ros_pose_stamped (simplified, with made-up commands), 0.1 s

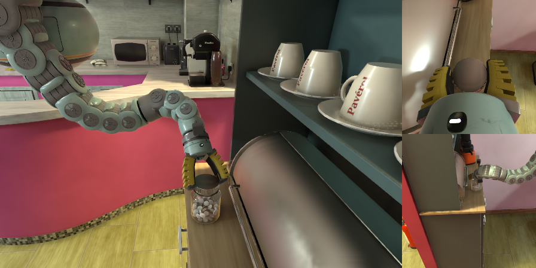R 509 367 104, 77 -1 -63, -2 -100 -1, 57. Camera 948 185 458, -84 32 -43, 35 94 2
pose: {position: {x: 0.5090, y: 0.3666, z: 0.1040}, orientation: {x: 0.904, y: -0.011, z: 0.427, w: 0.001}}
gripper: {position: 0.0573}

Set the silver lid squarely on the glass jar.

pose: {position: {x: 0.5066, y: 0.3648, z: 0.0990}, orientation: {x: 0.905, y: -0.038, z: 0.424, w: 0.016}}
gripper: {position: 0.0765}
